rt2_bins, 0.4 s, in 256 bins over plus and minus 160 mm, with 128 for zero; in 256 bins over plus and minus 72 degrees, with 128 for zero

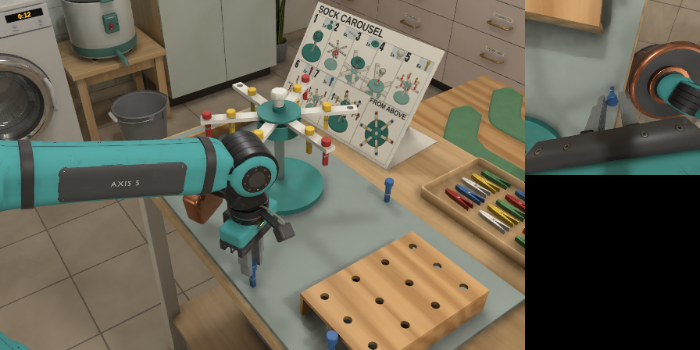R 449 56 75, 0 0 -100, -75 -66 0, 23. Camera 297 -625 807, 20 77 -61, 96 -27 -3

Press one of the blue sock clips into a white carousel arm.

0 128 128 134 128 128 128 255
